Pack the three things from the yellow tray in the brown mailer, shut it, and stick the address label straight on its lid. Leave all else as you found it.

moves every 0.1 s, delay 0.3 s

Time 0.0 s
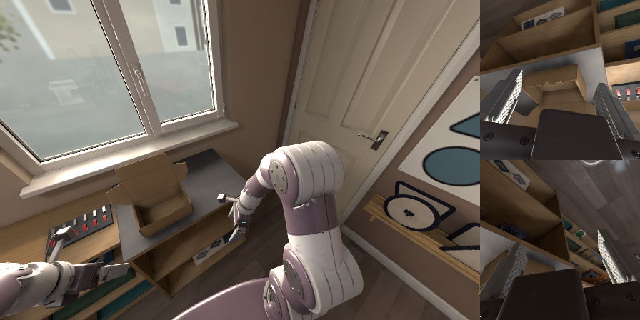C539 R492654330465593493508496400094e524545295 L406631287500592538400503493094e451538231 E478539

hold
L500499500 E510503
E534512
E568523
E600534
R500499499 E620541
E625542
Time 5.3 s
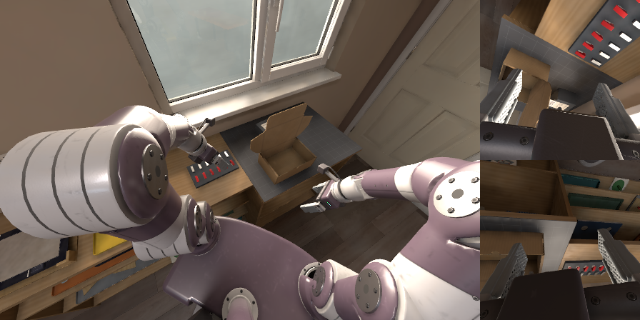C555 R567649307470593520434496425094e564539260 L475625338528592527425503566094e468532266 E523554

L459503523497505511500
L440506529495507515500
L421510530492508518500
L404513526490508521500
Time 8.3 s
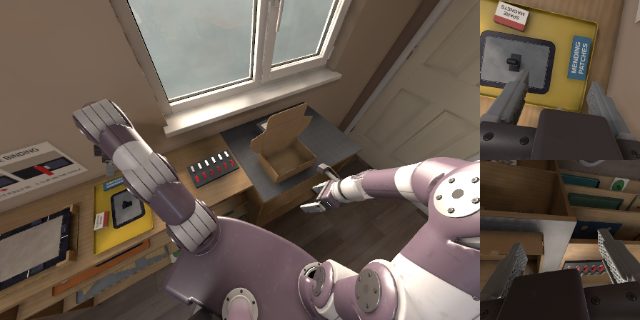C555 R567649307470593520434496425094e565539259 L352654347458587474452502588067e421564321 E523554

L489522511
L495511506
hold
hold
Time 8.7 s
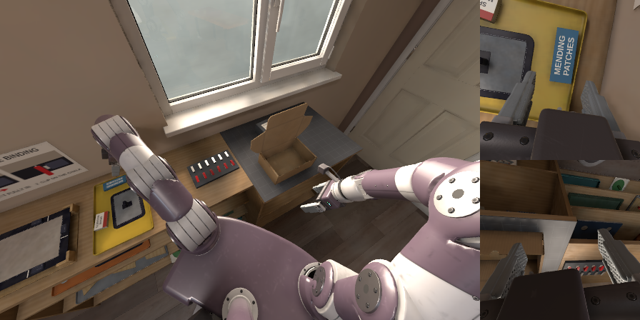C555 R567649307470593520434496425094e565539259 L345668354457587475452501588061e414581327 E523554

hold
L500499499501500500500
hold
L496503497500500500460
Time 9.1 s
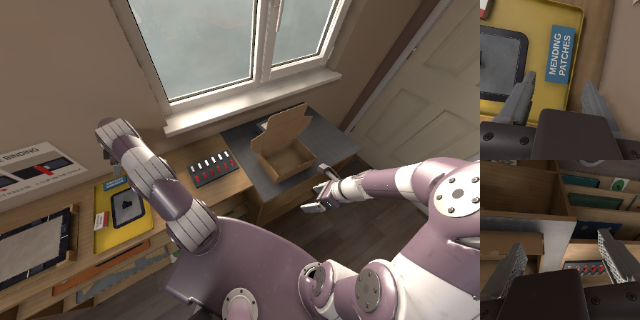C555 R567649307470593520434496425094e565539259 L344670355456587476452501588061e413584328 E523554

L489512493500499500460
L482522488500499500465
L476529484500499501500
L477529485501499501500
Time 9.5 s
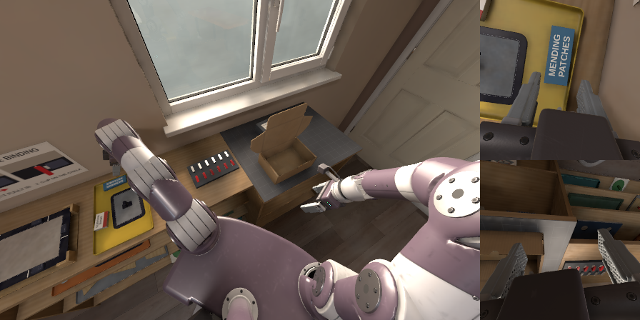C555 R567649307470593520434496425094e565539259 L344671355456587476452500588049e413585328 E523554

L484525488
L490519492
L494514495
L497509497
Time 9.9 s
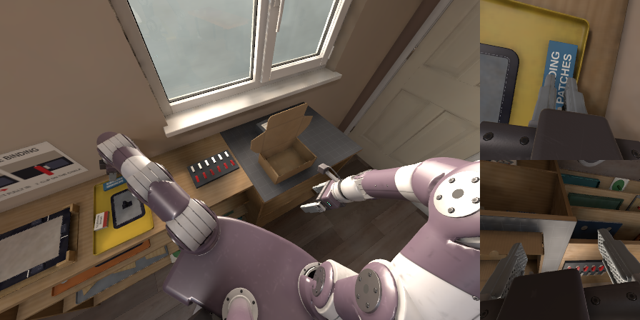C555 R567649307470593520434496425094e565539259 L334684349457587475450500587014e407597326 E523554

L499504499500500500500
hold
hold
L502502494
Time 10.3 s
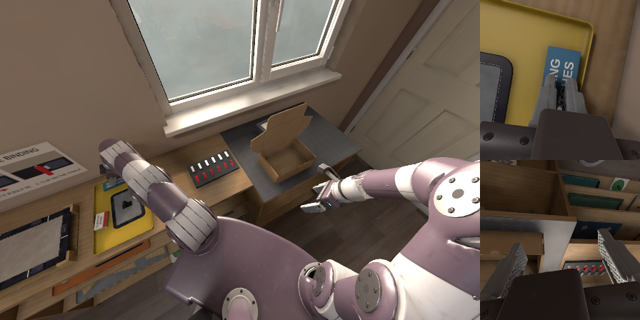C555 R567649307470593521434496425094e565539259 L331689347456587476451500587014e404604325 E523554

L503502490
L504502488
L506499489500499500508
L510489495
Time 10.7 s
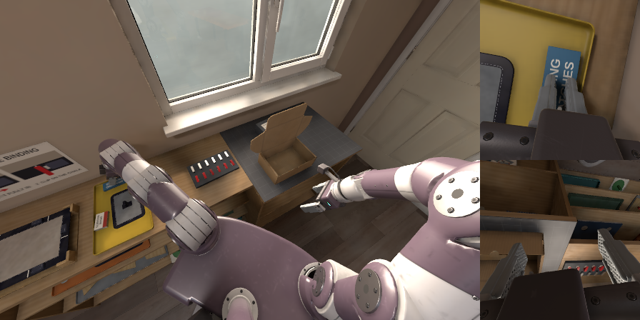C555 R567649307470593520434496425094e565539259 L331689347456587476451500587014e404604325 E523554

L514477504499500500531
L524469515
L533469520500500500514
L533473520
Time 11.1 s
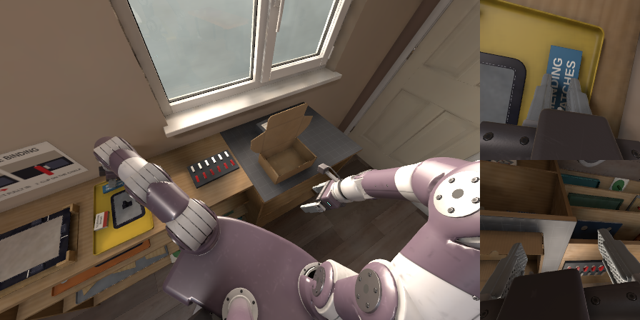C555 R567649307470593520434496425094e565539259 L334686344456587475450500587037e405598324 E523554

L525480515
L514489508
hold
hold
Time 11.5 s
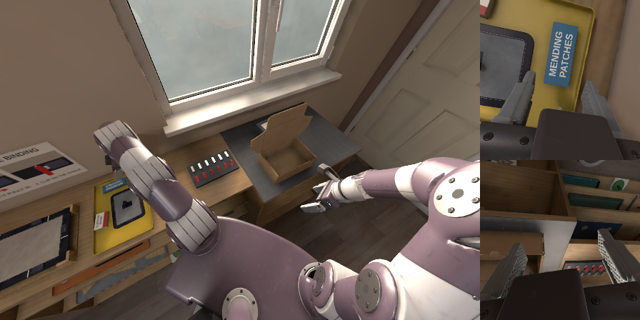C555 R567649307470593520434496425094e565539259 L346674352456586476451499587061e412585327 E523554

hold
L493505494
L484513488
L477521483
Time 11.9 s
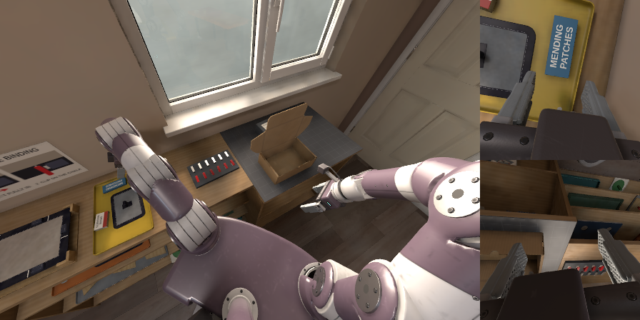C555 R567649307470593520434496425094e565539259 L348673353456586475450500587061e414583328 E523554

L473524481
L476524483
L482522488
L488520492
